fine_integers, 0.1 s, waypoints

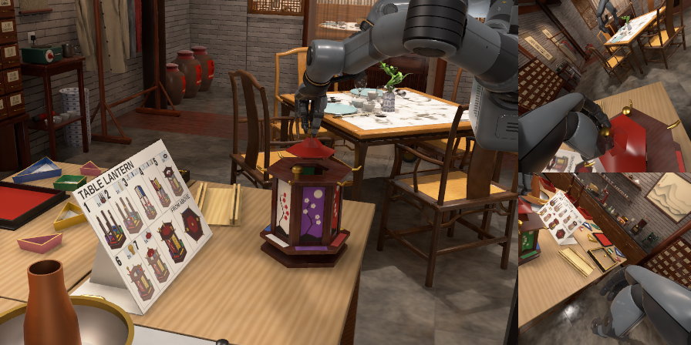R 482 -432 400, 0 0 -100, 94 34 0, 41, tips 17 18 123, 26 75 125, 6 75 125, -13 40 66. L 507 70 336, -1 -1 -100, -47 88 0, 12, tips 16 -33 123, 25 -62 125, 6 -61 124, -14 -42 57. Base. Camera 287 1460 712, 23 -91 -33, -97 -26 3
48209,-43246,39993,-17996,-25738,80,4061,1723,1823,12309,2613,7539,12462,560,7530,12479,-1311,4022,6632,50747,7039,33620,7516,-30428,71,1175,1632,-3303,12291,2487,-6201,12458,560,-6055,12395,-1350,-4230,5682,0,0,0

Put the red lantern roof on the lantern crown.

48210,-43272,40061,-18016,-25714,46,4132,1726,1839,12337,2623,7496,12478,560,7452,12499,-1333,4029,6570,50862,7071,30893,7863,-30284,287,0,2176,-6841,10480,2286,-4094,11567,560,-4246,11477,-1326,-4150,5727,-61,0,5
